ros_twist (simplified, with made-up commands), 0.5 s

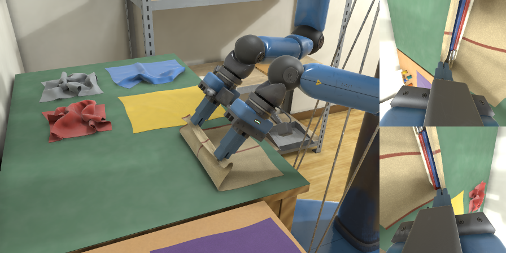R 503 -83 857, 63 -2 -78, 78 -2 63, 2. L 510 82 857, 63 -2 -77, -77 3 -63, 2. Base. Camera 808 668 1312, -30 -81 -50, -93 36 -2

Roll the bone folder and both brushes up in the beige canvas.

right_twist: {linear: {x: -0.023, y: 0.000, z: -0.021}, angular: {x: -0.01, y: -0.26, z: 0.00}}
right_gripper: {position: 0.005}
left_twist: {linear: {x: -0.023, y: 0.000, z: -0.020}, angular: {x: -0.01, y: -0.26, z: 0.00}}
left_gripper: {position: 0.000}
cmd_vel: {linear: {x: 0.000, y: 0.000}, angular: {z: 0.000}}
